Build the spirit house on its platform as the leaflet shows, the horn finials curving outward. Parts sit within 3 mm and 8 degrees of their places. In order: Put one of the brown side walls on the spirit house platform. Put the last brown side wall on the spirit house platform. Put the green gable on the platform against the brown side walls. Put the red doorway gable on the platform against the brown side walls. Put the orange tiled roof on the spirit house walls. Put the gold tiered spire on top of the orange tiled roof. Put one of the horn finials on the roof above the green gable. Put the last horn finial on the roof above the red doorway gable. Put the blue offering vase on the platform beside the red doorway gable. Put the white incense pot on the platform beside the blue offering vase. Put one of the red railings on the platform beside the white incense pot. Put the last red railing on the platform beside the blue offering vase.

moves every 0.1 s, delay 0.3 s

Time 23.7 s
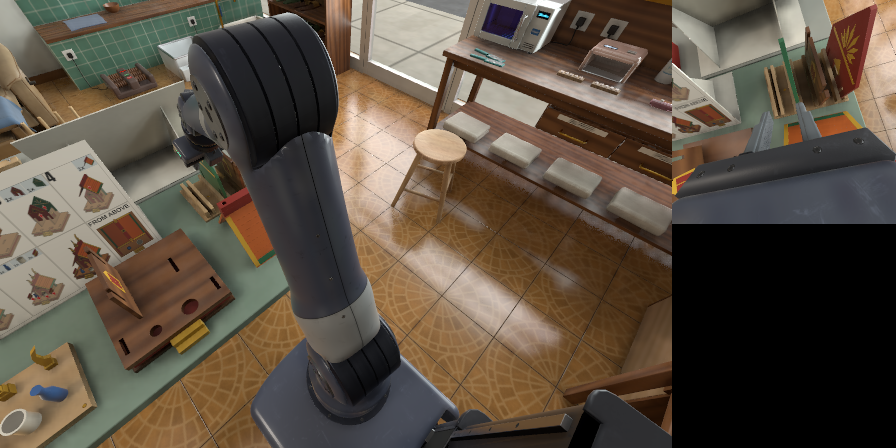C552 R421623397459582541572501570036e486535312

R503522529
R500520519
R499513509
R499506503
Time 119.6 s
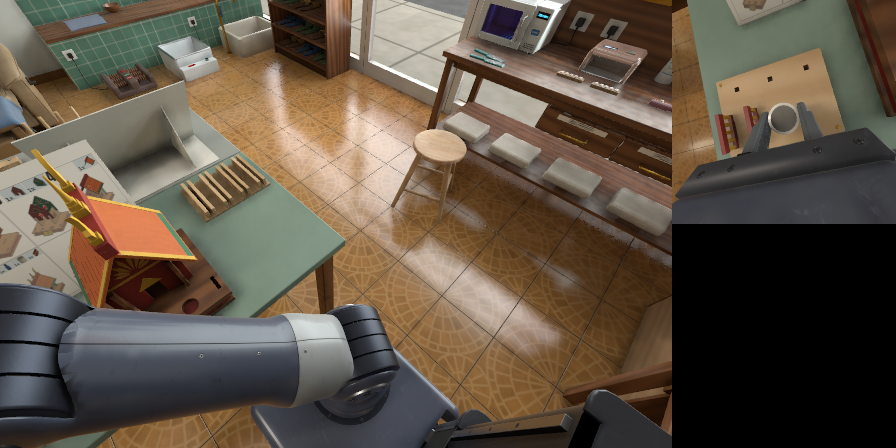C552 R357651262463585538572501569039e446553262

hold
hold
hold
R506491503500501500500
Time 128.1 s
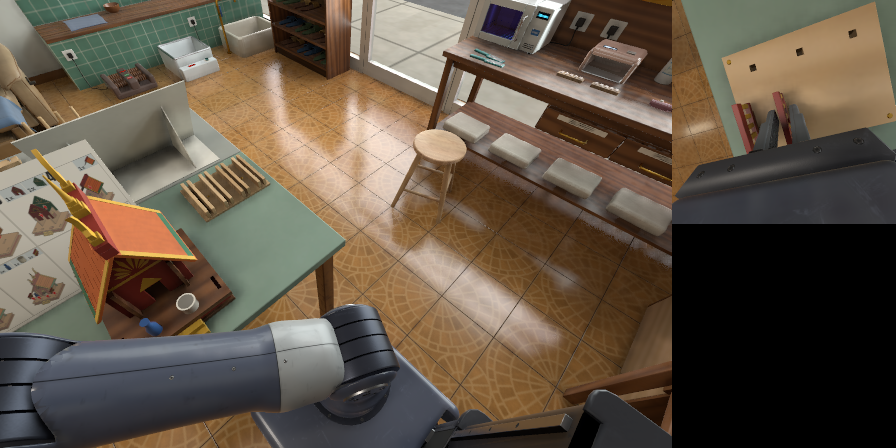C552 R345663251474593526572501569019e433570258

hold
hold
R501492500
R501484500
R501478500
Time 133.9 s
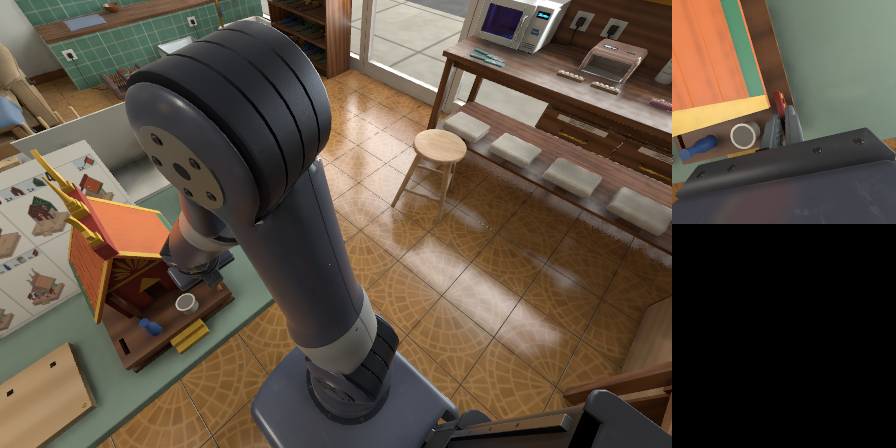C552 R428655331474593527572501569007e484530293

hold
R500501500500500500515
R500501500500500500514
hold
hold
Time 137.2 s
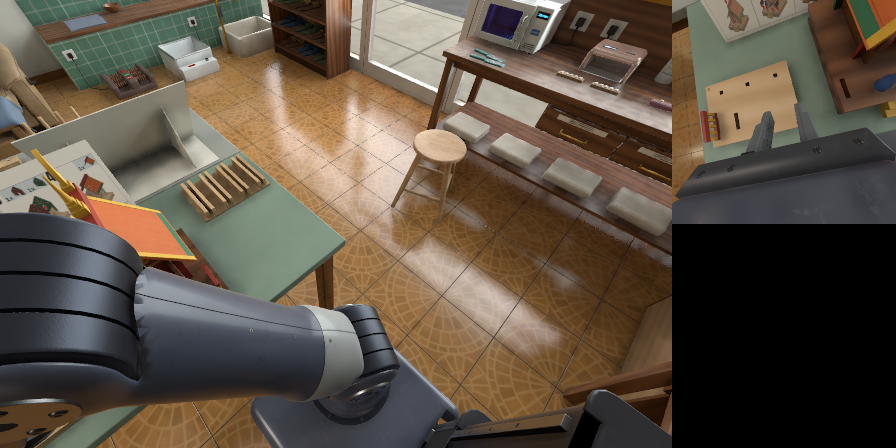C552 R371643264458580542572501569032e457543262

R464506464
R464507465
R468510470
R472511476
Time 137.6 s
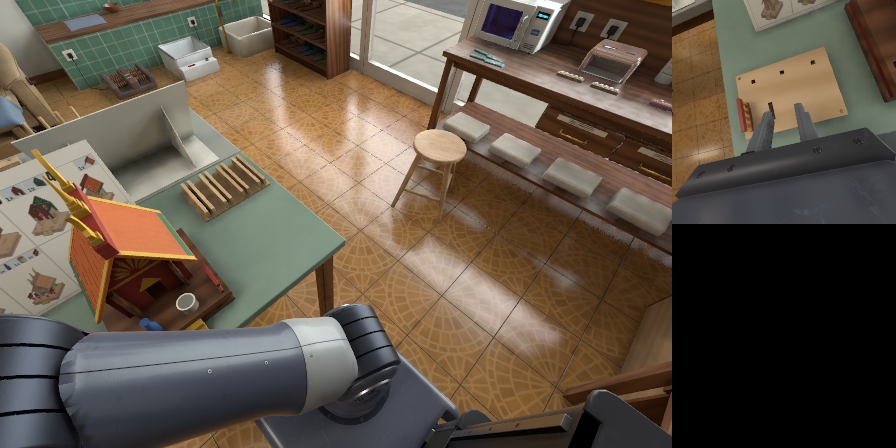C552 R355645247457579543572501569032e446556253

R480511486
R487510495
R494506499
hold
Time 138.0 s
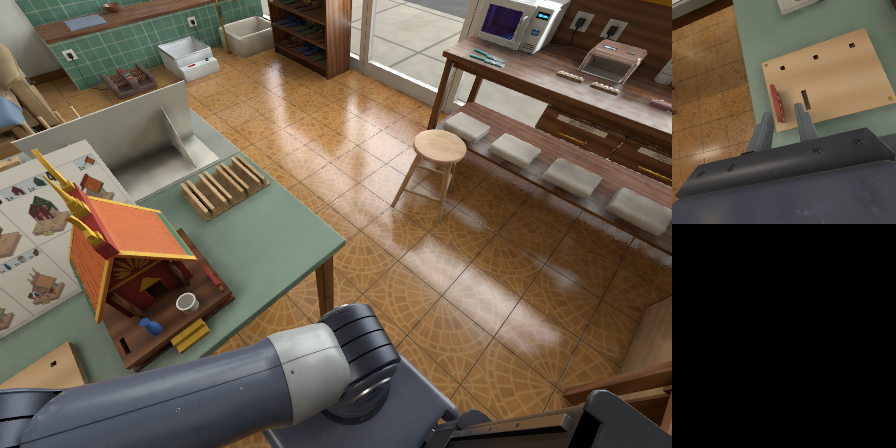C552 R343650237457579543572501569032e437571246

hold
hold
hold
R497507505
R493514509500500500492
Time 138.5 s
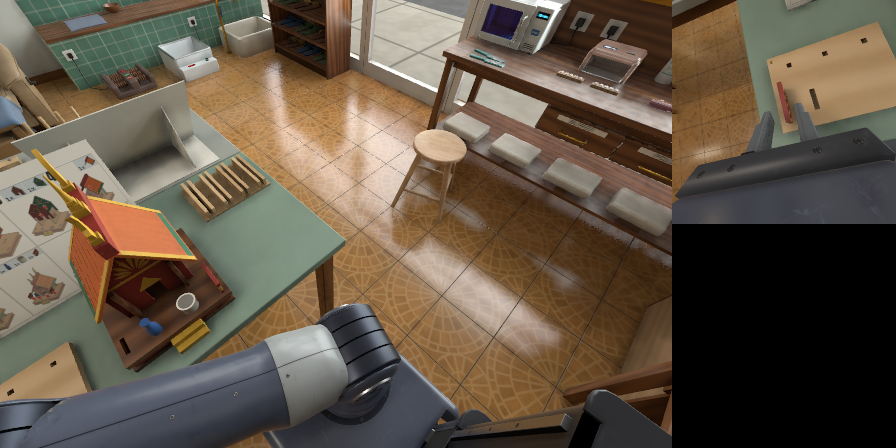C552 R341652236457579543572501570032e436573246

R490518512
R490517511500500500490
R492516510
R494512508
R497506505
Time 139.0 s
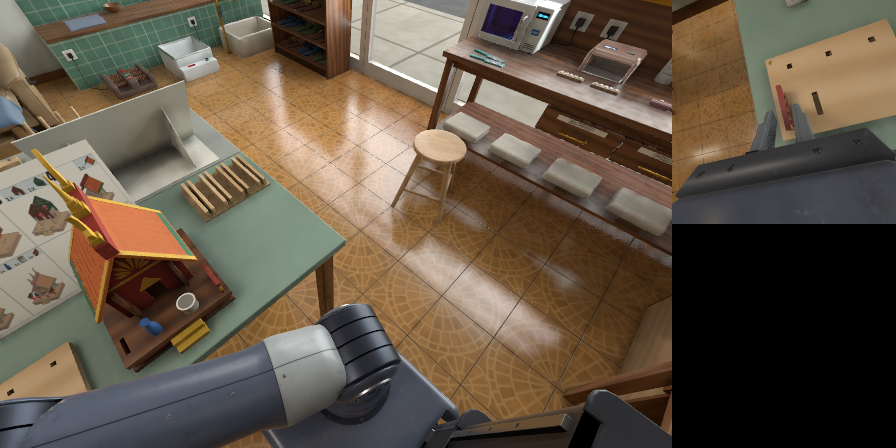C552 R337658240457579543572501569020e432578247

hold
hold
R501499500500500500481
hold
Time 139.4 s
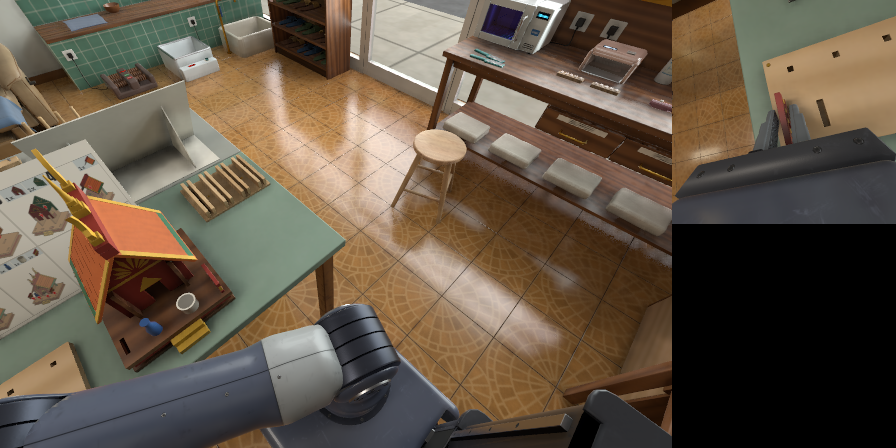C552 R335663243457579543572501569019e431581248

hold
hold
hold
hold
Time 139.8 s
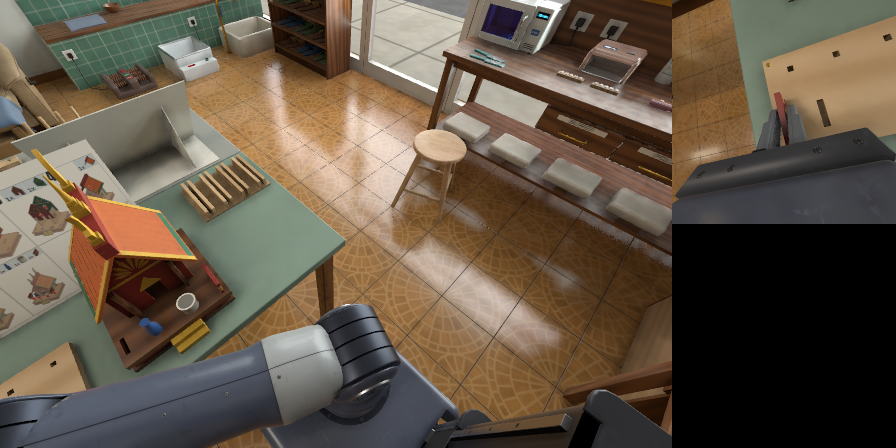C552 R335663242457579543572501569009e430581248

R501492500
R501484500
R501478500
R501476501
R501479501
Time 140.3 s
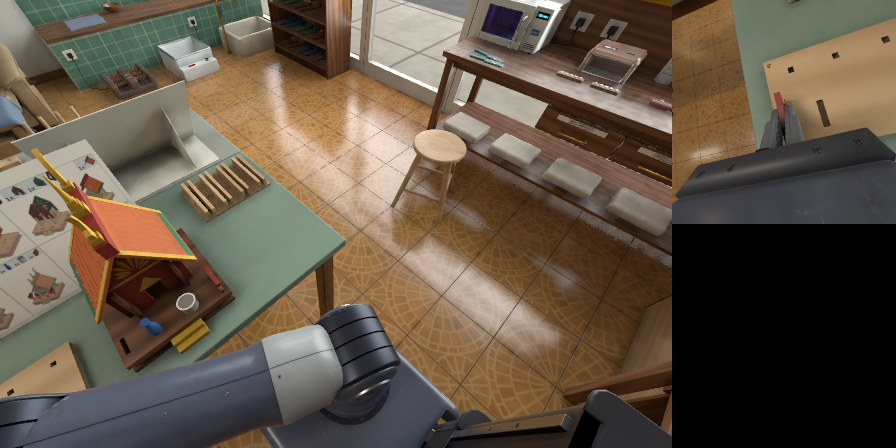C552 R335660242457579543572501570007e431580248

R501485501
R501492500
hold
hold
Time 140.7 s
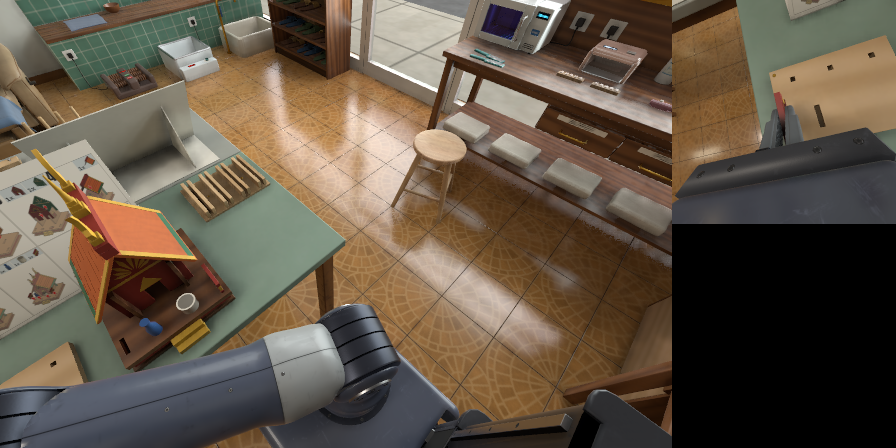C552 R335651242457579543572501570007e433576249

hold
R506495506
R512491512
R521489519
R528492526
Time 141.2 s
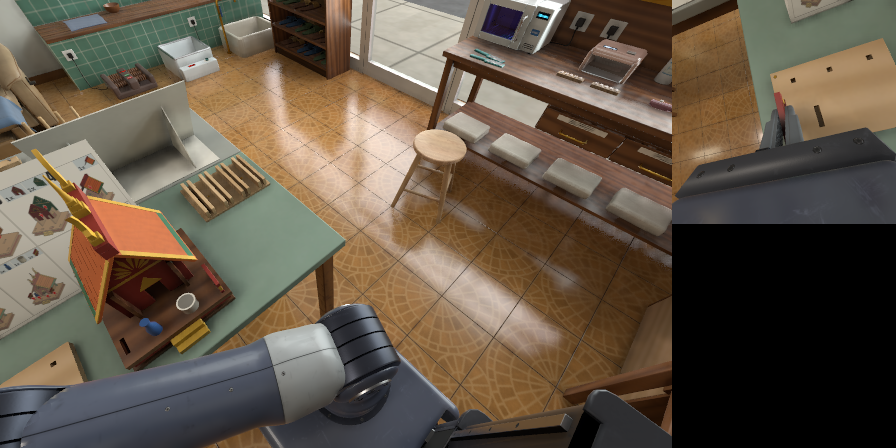C552 R336650243457579543572501570007e434574250

R533494532
R537496536
R539497536
R538497535
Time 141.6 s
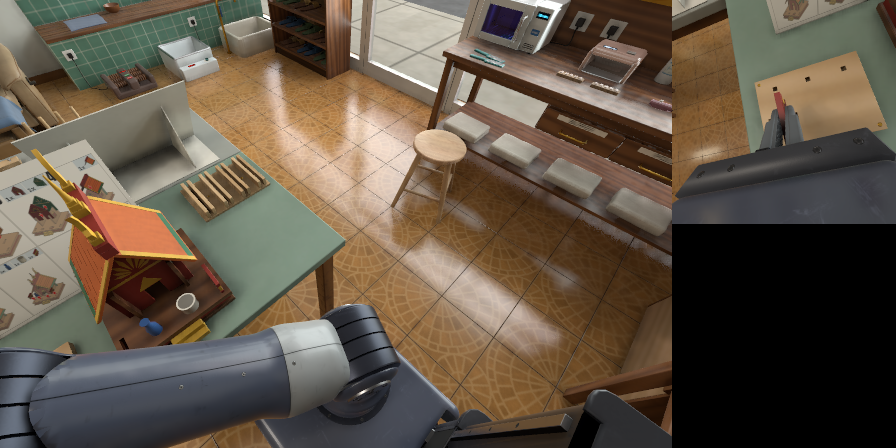C552 R347647254457579543572501570007e441560256

R537498535
R538499536
R538500535
R538501535
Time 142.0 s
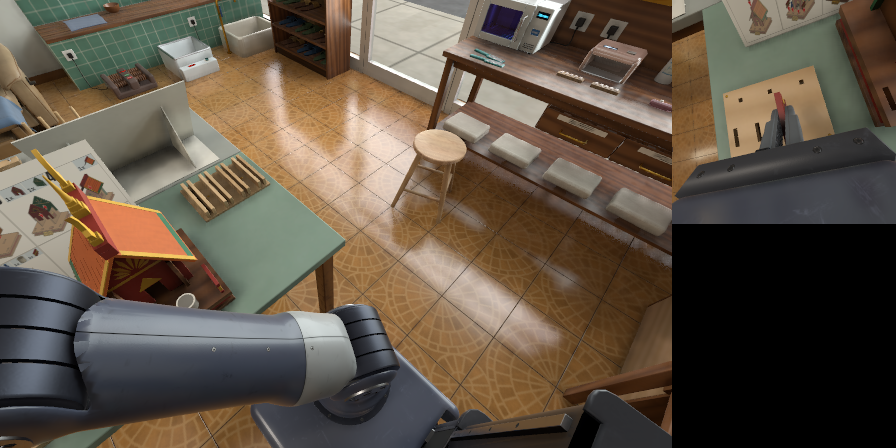C552 R363646270457579543572501570007e452547264

R535502534
R531503530
R527504525
R522504520
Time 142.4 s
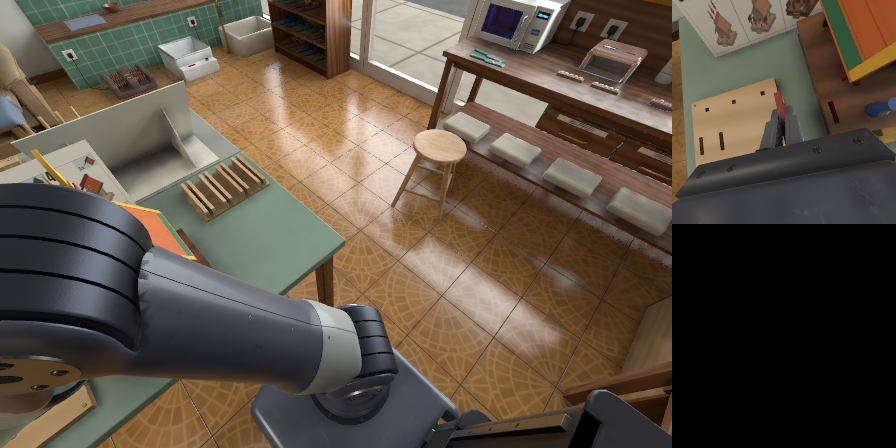C552 R379647285457579543572501570007e461539272

R516506515
R511506510
R505504505
R502501502
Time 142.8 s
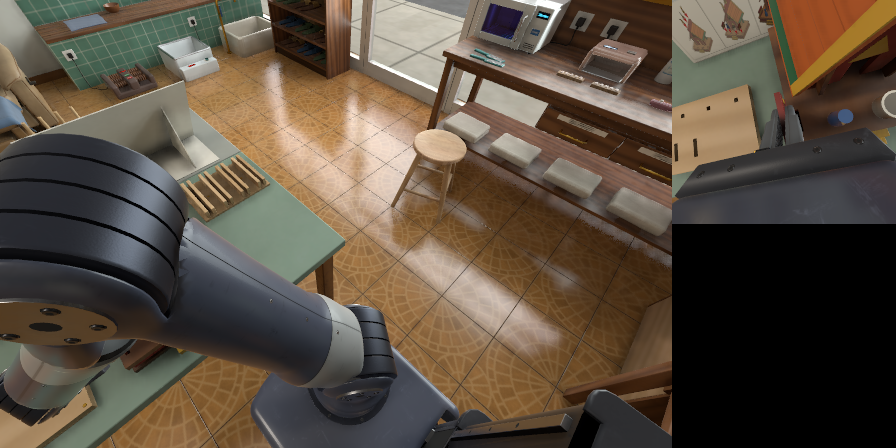C552 R388649294457579543572501569007e465537276

hold
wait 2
R501503500
R501506500
R501508500
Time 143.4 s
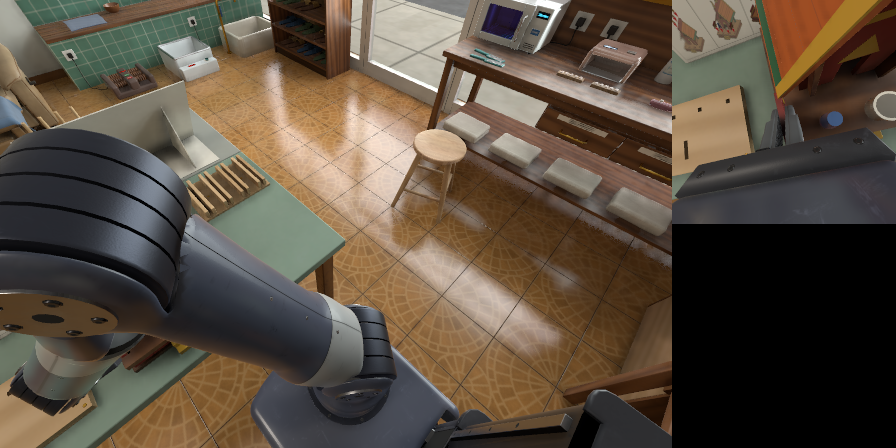C552 R390650295457579544572501569007e465537276

R501508501
R501508501
R501507501
R501505500
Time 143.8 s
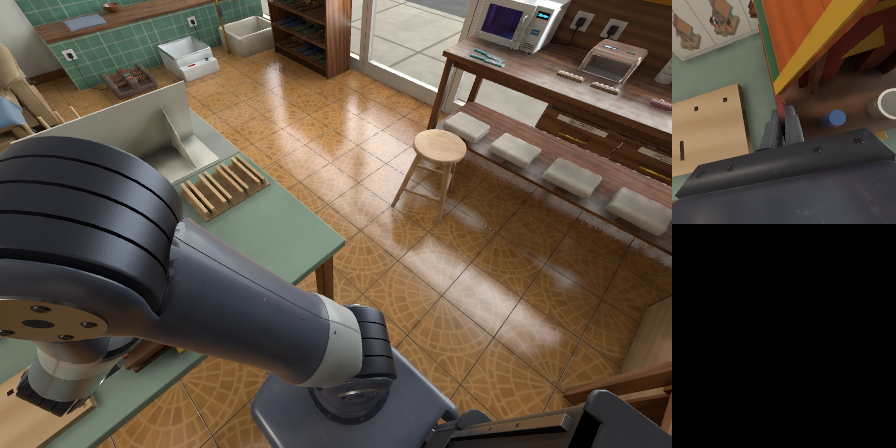C552 R390654295457579544572501569007e463538276

hold
hold
R501500501500500500515
R501500501500500500514
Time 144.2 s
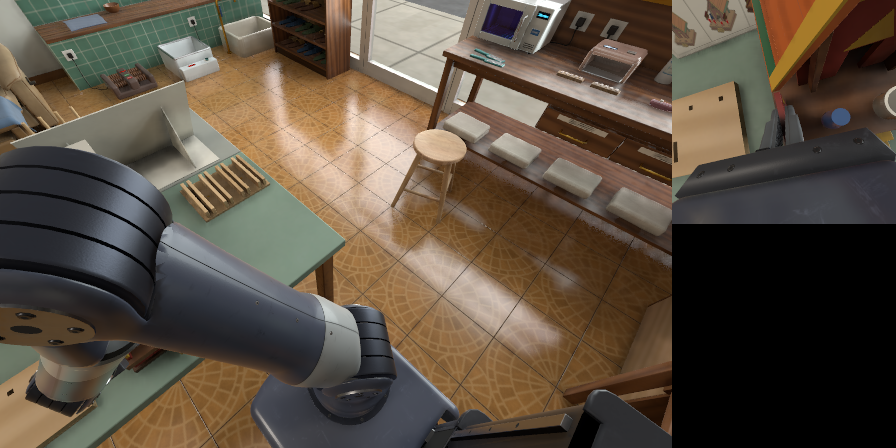C552 R390656295457579544572501569007e461539275

hold
hold
R501499500
hold
hold
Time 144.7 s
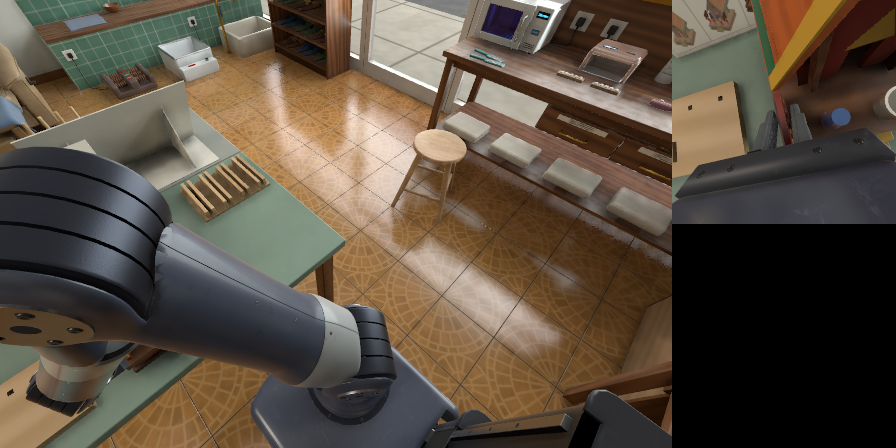C552 R390656295457579544572501569021e461539275

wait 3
R501499501
hold
R501499501
hold
hold
R504491498
R507482495
R510473491
R512466489499500500521
